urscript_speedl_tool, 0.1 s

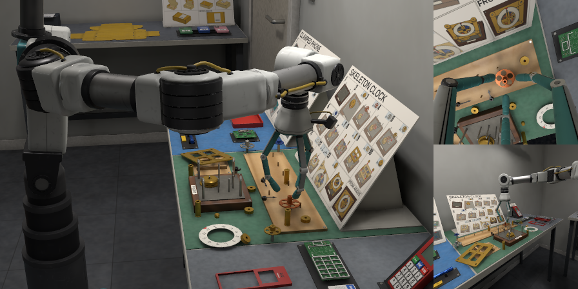R 168 616 1218, 0 100 0, -69 0 -73, 46, tips 0 -30 200, 25 15 200, -25 15 200. Camera 683, 0 38 92, 100 1 0

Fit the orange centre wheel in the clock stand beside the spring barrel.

speedl(in_tool([-0.004, -0.007, 0.063, -0.03, 0.06, -0.09]), a=5)
rq_move(192)
set_thumb([0.000, 0.026, -0.001])
set_index([-0.015, -0.021, 0.000])
set_middle([0.018, -0.018, 0.000])
